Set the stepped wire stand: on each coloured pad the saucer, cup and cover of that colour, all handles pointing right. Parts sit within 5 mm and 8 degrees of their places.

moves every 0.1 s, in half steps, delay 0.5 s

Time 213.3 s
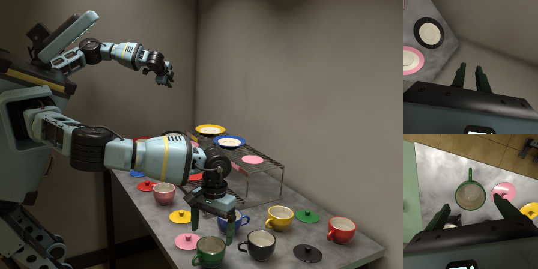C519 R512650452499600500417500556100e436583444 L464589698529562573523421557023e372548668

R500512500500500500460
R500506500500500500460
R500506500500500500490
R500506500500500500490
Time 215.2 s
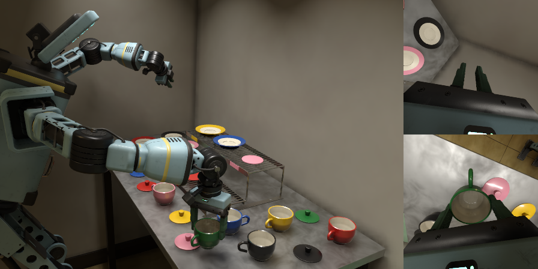C519 R508650467500600500411500546080e436583444 L464589698529562573523421557023e372548668

R481492608500474500500
R478494609502474501500e533490542
R478492609502476501500e536486550
R479492608500476500500e536486555
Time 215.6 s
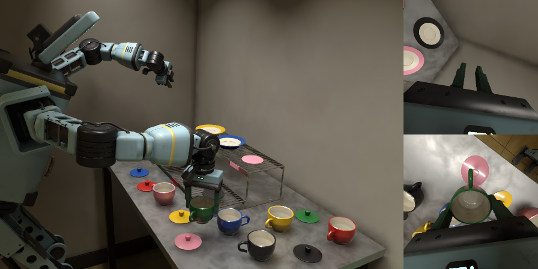C519 R504645490500600500404500529080e440581448 L464589698529562573523421557023e372548668

R479494608500476500500
R479492608500476500500
R479492608500476500500
R479494608500476500500e529488574
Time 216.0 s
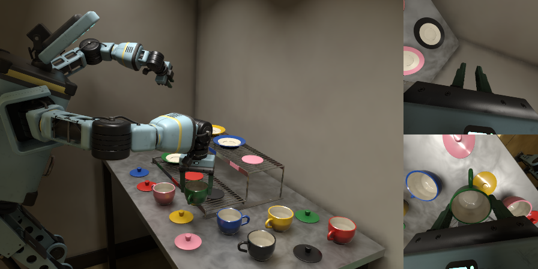C519 R499644514500600500401500510080e447578458 L464589698529562573523421557023e372548668

R479492608500474500500
R479490608500474500500
R479494608500476500500
R479494608503476499500e514496587
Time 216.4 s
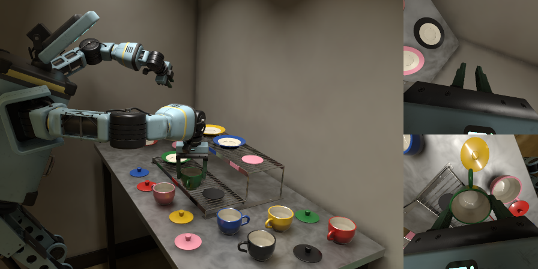C519 R494642538500600500400500492080e455577472 L464589698529562573523421558023e372548668

R479494608502476501500e508494593
R479492608500476500500e502498597
R478490609500474500500e496500600
R477492607501474498500e490500599
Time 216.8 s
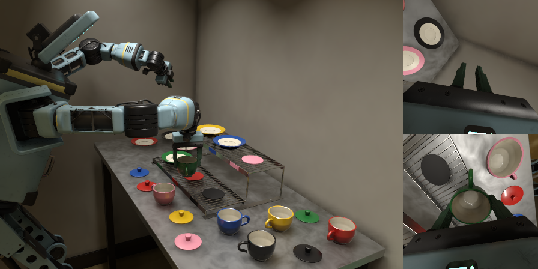C519 R489641562500600499404500473080e460576491 L464589698529562573523421558023e372548668

R478494605501476498500e483504600
R479492603501478498500e475506601
R482494589500480500500e472508591
R484494574500482500500e471506579
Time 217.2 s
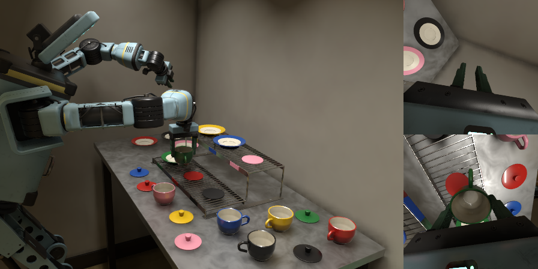C519 R484640586499600500411499455080e461575513 L464589698529562573523421557023e372548668

R490496553500488500500
R494498530501494498500
R498498513
R501498503500498500500
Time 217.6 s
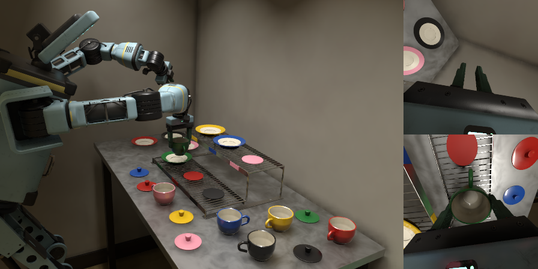C519 R479639607500600500420499440080e455577534 L464589698529562573523421558023e372548668

R500498500
R498498499500500500500
hold
hold
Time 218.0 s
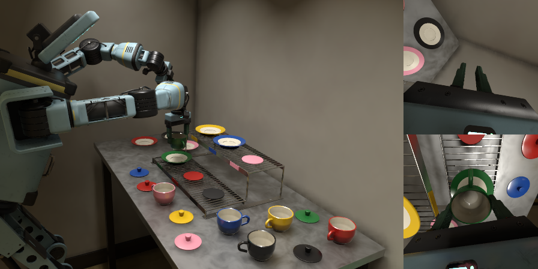C519 R477638615500600500424500435080e452578543 L464589698529562573523421558023e372548668

R500506500
R499514502
R496524500
R494532499
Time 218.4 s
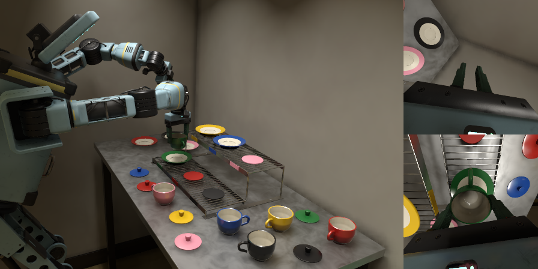C519 R477638615500600500424500435080e452578543 L464589698529562573523421558023e372548668

R496536500
R497536501
R497530501
R500520500
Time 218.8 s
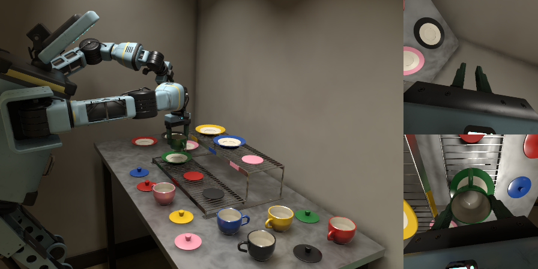C519 R477641615500600500424500435080e452579543 L464589698529562573523421558023e372548668

R500512500
R498508499500500500523
hold
hold
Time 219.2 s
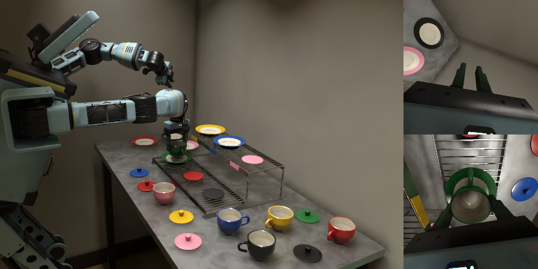C519 R476649616500600500424500435080e452584543 L465589698529562573523421558023e372548668

hold
hold
hold
R500492500
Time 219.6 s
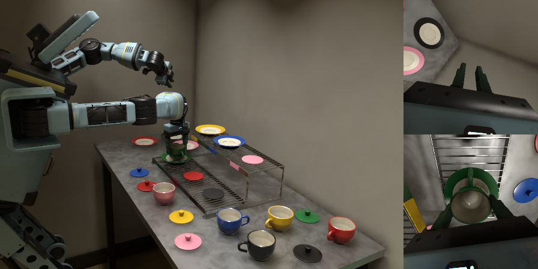C519 R476651615500600500424500435095e451585543 L464589698529562573523421558023e372548668

R500480500
R501466498e502476496
R503458493e503470493
R510454478500498500500
R515460460499496502497
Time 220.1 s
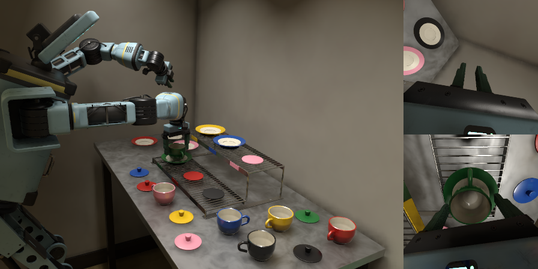C519 R476650615500600500424500435103e452584543 L464589698529562573523421558023e372548668

R522472440499494502500
R530486424500492500500
R537498409500492500500e526490415
R539504401499492502500e521492410
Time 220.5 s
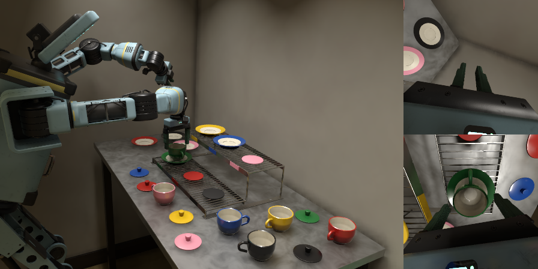C519 R477642613500600500424500435103e453579540 L464589698529562573523421558023e372548668

R539508397499490502500e517500410
R541508397500490500500e510504410
R541508397500490500500e504502413
R539510397499490502500e500504418
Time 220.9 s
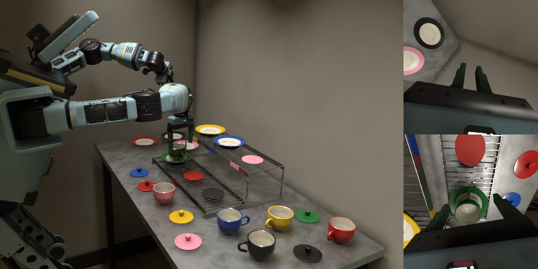C519 R484638597500600500428500431100e458576525 L464589698529562573523421558023e372548668

R539510397500490500500e499508424
R541508397498490499500e492504425
R541508397500490500500e489502430
R541506397500492500500
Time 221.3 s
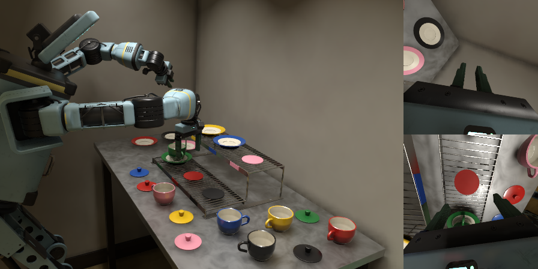C519 R493639575500600500433500425100e461576505 L464589698529562573523421558023e372548668

R538510398499492502500
R541508397499490502500
R540508399500490500500
R539508397498490499500e485504457
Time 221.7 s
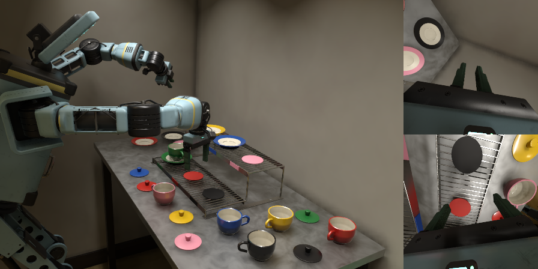C519 R502641552500600500439500420100e460577488 L464589698529562573523421557023e372548668

R539508397498490499500e486498464
R540508399500490500500
R539508401500492500500
R535510404500492500500
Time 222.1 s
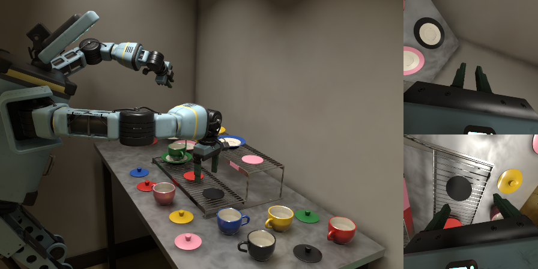C519 R511643530499600500445500416100e457580476 L464589698529562573523421558023e372548668

R530506419500492500500
R526506433498494499500
R520504454498494499500
R511502472
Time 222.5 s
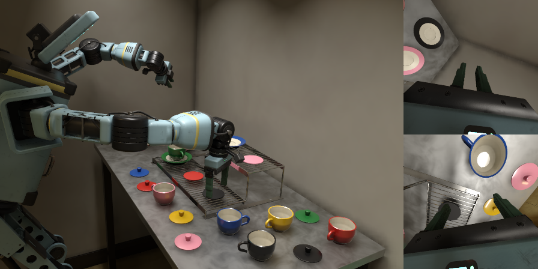C519 R520645508499600500451500413100e454581469 L464589698529562573523421558023e372548668

R505500489
R502500496
hold
hold
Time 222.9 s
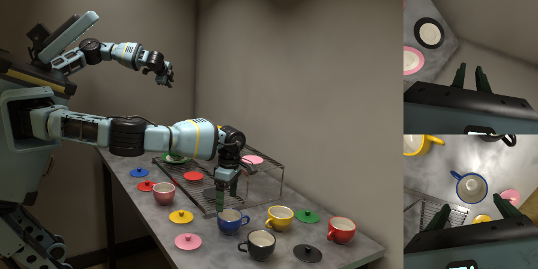C519 R526646493500600500456500410100e453583468 L464589698529562573523421558023e372548668

R502510501
R504522502
R505538503
R505550503501498498500e504514511
R504552502
